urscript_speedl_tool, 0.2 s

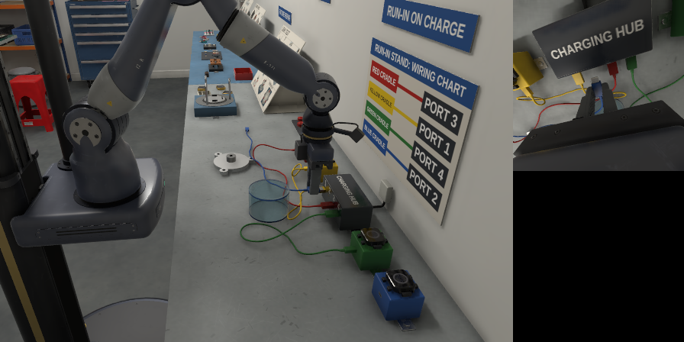R 131 466 791, -1 100 0, 12 1 -99, 16. Base. Camera 1379, 0 47 88, 100 0 0

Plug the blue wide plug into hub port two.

speedl(in_tool([0.029, 0.002, 0.073, 0.00, 0.00, 0.00]), a=5)
rq_move(255)
set_base([0.000, 0.000, 0.00])
